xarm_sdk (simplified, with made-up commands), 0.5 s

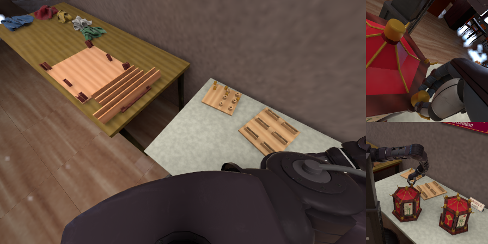R 76 -389 235, 0 3 -100, 2 100 3, 13, tips 12 26 105, 20 52 105, 5 52 105, -8 36 47, -18 35 43. Base. Camera 111 -17 692, 46 -10 -88, -21 -98 0
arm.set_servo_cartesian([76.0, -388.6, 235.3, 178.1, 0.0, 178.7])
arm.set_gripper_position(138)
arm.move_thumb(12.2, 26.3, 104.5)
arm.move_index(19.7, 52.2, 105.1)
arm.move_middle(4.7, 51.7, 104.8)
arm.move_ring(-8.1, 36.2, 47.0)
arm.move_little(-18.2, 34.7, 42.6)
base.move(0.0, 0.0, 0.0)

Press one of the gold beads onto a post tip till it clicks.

arm.set_servo_cartesian([75.9, -387.8, 222.4, 178.2, 0.0, 178.7])
arm.set_gripper_position(2)
arm.move_thumb(15.8, 50.5, 94.7)
arm.move_index(18.1, 37.4, 99.4)
arm.move_middle(5.2, 42.1, 100.8)
arm.move_ring(-8.2, 36.3, 46.7)
arm.move_little(-17.9, 34.7, 42.5)
base.move(-0.1, 0.1, 0.0)
